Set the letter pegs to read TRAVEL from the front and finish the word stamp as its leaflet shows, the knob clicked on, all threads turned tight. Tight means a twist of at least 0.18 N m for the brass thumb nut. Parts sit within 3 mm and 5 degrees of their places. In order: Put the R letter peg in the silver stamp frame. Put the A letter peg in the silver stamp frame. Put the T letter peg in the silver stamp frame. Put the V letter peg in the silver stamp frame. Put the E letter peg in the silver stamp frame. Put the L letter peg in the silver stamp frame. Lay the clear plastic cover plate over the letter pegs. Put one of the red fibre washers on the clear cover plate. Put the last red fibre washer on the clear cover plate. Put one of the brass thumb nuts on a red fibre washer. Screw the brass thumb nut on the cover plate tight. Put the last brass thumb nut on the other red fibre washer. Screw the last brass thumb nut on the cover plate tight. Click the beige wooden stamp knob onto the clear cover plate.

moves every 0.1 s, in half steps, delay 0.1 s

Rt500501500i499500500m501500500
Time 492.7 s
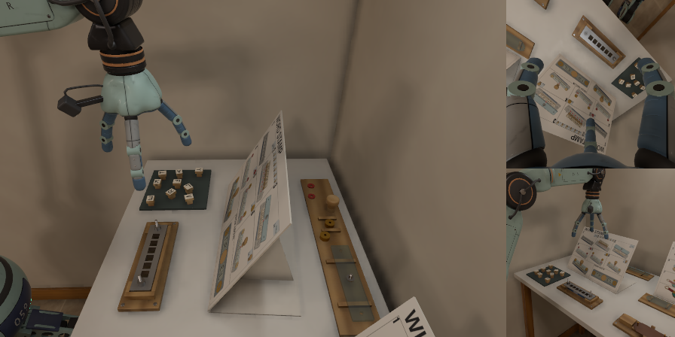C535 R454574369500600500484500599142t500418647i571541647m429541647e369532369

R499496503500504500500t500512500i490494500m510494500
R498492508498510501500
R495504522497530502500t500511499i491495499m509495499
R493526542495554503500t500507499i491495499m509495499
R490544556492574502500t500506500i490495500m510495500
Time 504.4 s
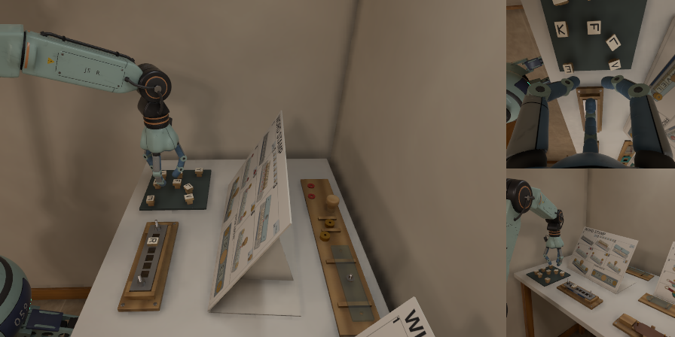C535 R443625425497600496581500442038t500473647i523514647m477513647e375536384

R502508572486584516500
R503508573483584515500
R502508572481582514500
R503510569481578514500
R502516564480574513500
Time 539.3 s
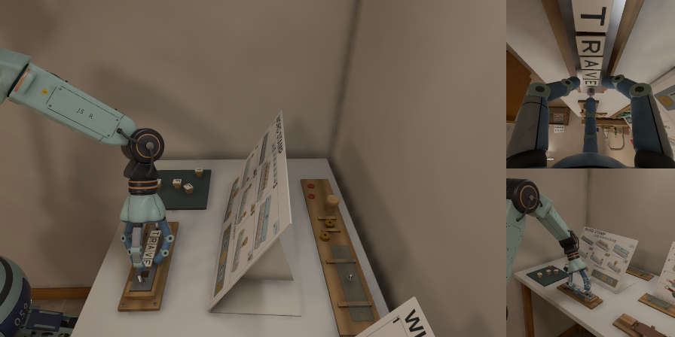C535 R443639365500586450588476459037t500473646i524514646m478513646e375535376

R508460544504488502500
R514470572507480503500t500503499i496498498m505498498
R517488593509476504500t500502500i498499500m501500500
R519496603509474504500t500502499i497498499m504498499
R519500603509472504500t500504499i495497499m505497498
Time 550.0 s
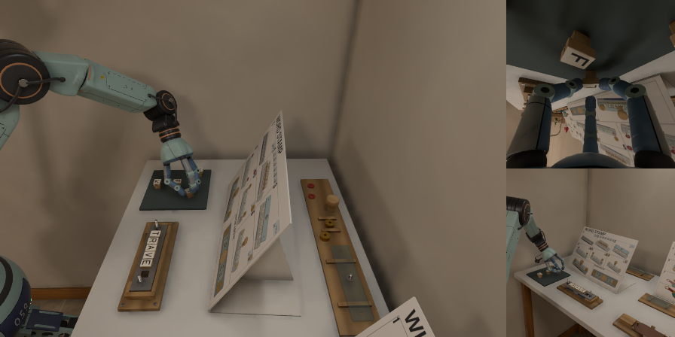C535 R457643431533581452594471516026t500479647i519511647m482510646e385550405

Rt500503499i498498499m501499500
Rt500508498i493495497m504497497
Rt500509497i491494496m505497496
Rt500506498
hold
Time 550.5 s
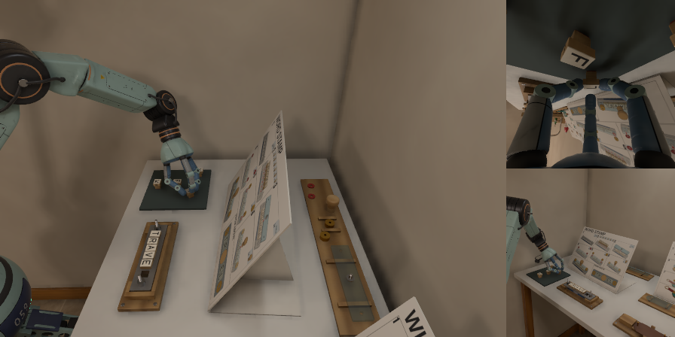C535 R457643431533581452594471516021t500480646i517512646m487507645e385550405

Ri494493497
hold
hold
R500488500
R499472498502502499500t500506498i496493498
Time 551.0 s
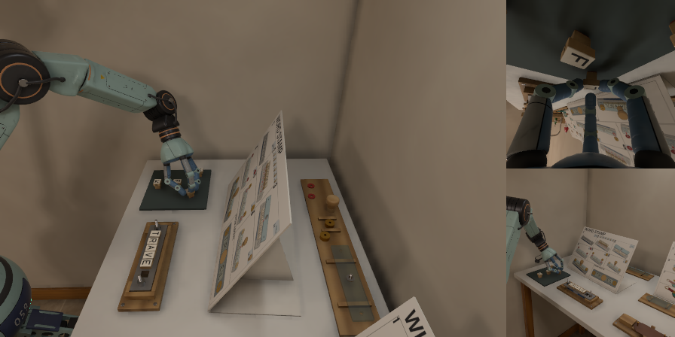C535 R457643431533581452594471516019t500480646i516512646m489506643e385550405

R499450494505508497500
R496438486512516493500
R494450468528536485500
R492472453543558478500
R491486444549570477500i495492497
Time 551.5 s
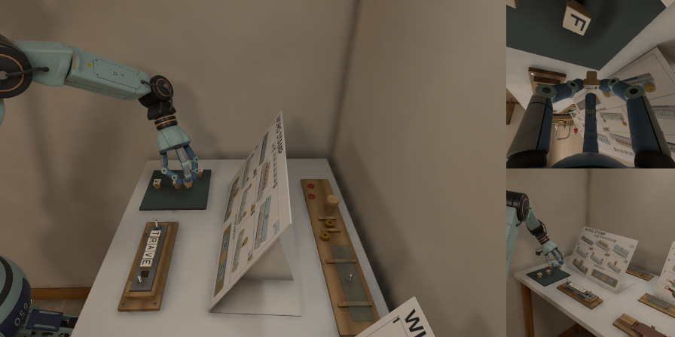C535 R456632428532584456593464499019t500481646i517512647m489506643e381544398

R490494442548572480500
R490498442548572482500
R490498442548574487500
R490496445546576491500
R490496445545578496500
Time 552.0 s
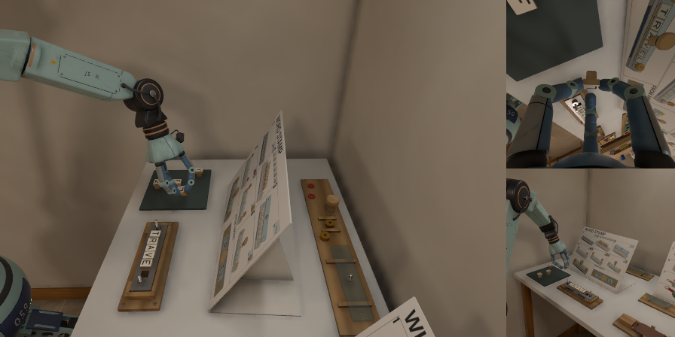C535 R453630413526594478560466428019t500481647i517512647m489506643e372534383

R490498442544578499500
R490498442542578503500
R491498444539578506500
R490500445537578510500
R490500445537578515500
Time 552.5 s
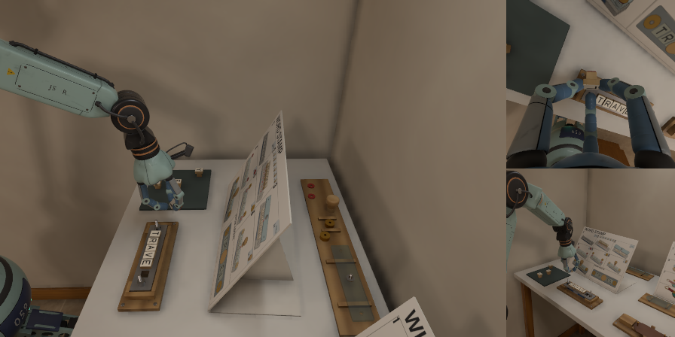C535 R450630399518598502492503400019t500481647i517512647m489506643e365530373

R490500442537580517500
R491500444534578521500
R490500445534576524500
R490500442532576529500
R490500442533576534500
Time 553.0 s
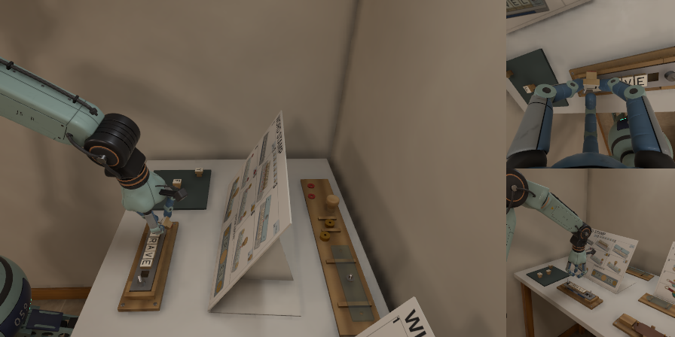C535 R447630384511596525426524438019t500481647i517512647m489506643e364529369

R491502444530576538500
R491502444529572539500i496491497
R490502442527572544500
R490504445526568545500
R493512455521556541500
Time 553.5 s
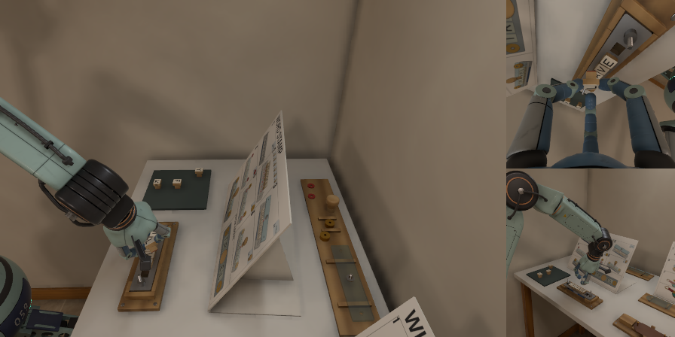C535 R445630369503588547400499508019t500480647i518511647m489506643e371532363

R494522464518544536500
R496528479511526521500
R498526492
R497516499499502503500
R500506500498500501500
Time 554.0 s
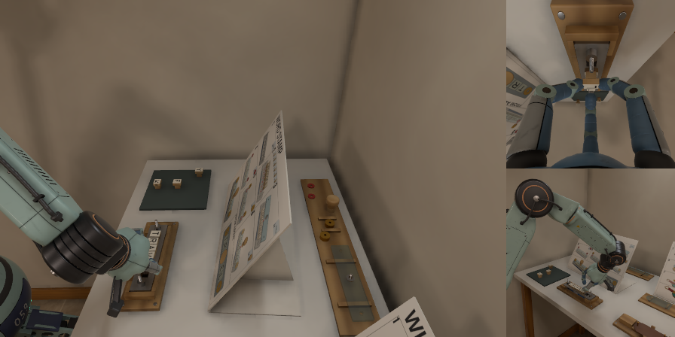C535 R443635362499581558412472538020t500480647i518511647m489506643e378536357

hold
R500500500
hold
R501506497502502499500
R501512494504504500500
R500514496
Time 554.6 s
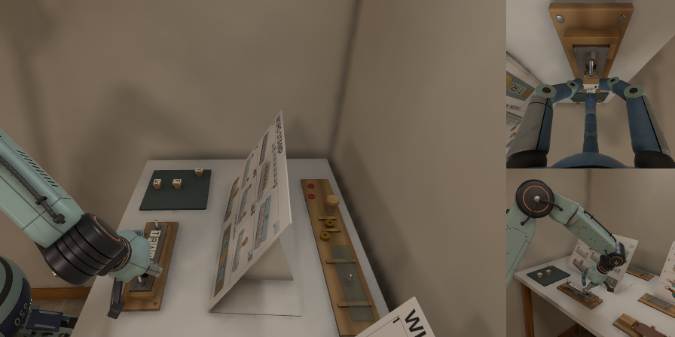C535 R443636361499581558412471539020t500480647i518511647m489506643e379537357

R499514498
R500516500
R500516500
R500512500
hold
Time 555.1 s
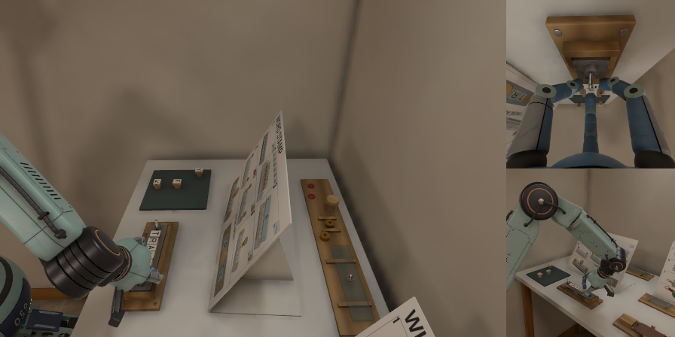C535 R443640361500580559413471539020t500480647i518511647m489506643e381538355

hold
Ri494493497
Rt500504498i496495497
Rt500501499i499498499
Rt500499500i501500500m499501500
Rt500497500i503501500m497502500
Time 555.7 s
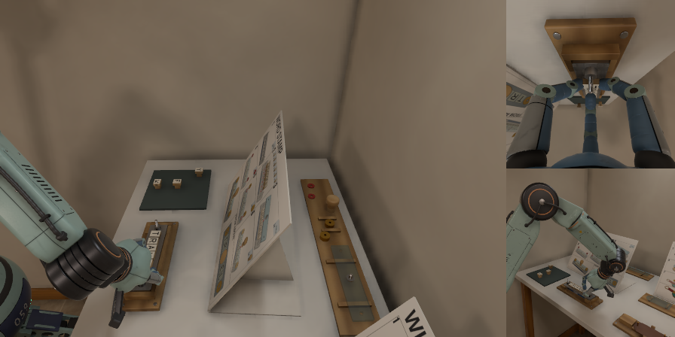C535 R443641361500580559413471540020t500480647i518511647m489506643e381538355

Rt500495500i504502500m495503500
Rt500493500i506503500m492505502
Rt500496500i503502500m492505503
Rm493504503
R500498500m495502502
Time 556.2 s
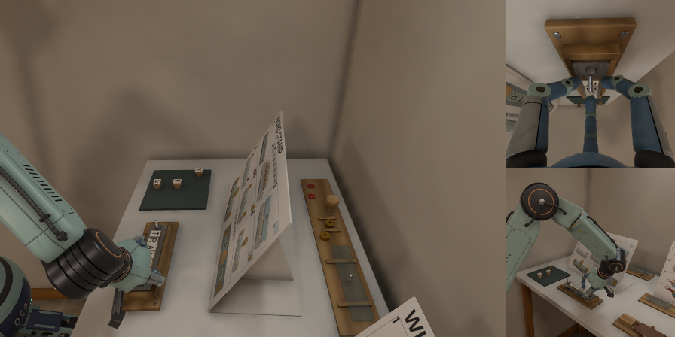C535 R443641361500580559413471539034t500473647i523514647m482511645e381538355

R500488500m497501501
R501472502502498499500
R503450505499490491500m499501500
R506432510496478482500
R512438523491456470500
